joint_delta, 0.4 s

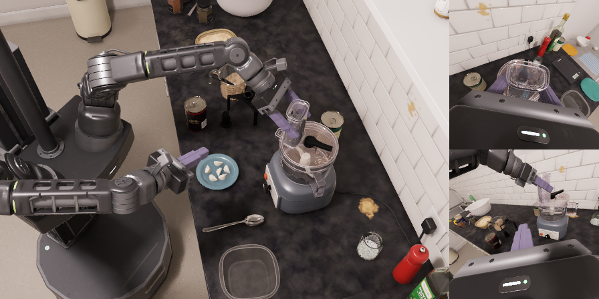R joints 27 27 56 95 26 43 104, 534 98 311, 15 92 -37, 98 -18 -3, 0. L joints 128 -52 77 79 69 56 136, 698 320 310, 74 6 -67, 8 -100 -1, 68. Torso joints 555. Camera 978 -461 1325, -32 48 -81, 84 54 -1

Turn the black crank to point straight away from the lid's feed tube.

R498501498497498501502501 L516607609494405458456490
